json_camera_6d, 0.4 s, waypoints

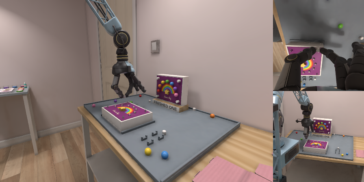R -66 15 710, 3 97 23, 81 -16 56, 11, tips 0 -20 175, 30 110 167, 0 14 177, -30 115 165. Camera 280, -1 -98 -22
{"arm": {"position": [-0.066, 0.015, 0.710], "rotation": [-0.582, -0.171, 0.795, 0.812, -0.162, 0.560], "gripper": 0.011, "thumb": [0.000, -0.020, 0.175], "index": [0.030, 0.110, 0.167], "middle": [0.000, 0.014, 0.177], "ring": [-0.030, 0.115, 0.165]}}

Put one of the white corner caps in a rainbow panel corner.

{"arm": {"position": [-0.050, 0.025, 0.692], "rotation": [-0.582, -0.168, 0.796, 0.813, -0.162, 0.560], "gripper": 0.000, "thumb": [0.000, -0.019, 0.175], "index": [0.030, 0.111, 0.168], "middle": [0.000, 0.012, 0.176], "ring": [-0.030, 0.117, 0.164]}}
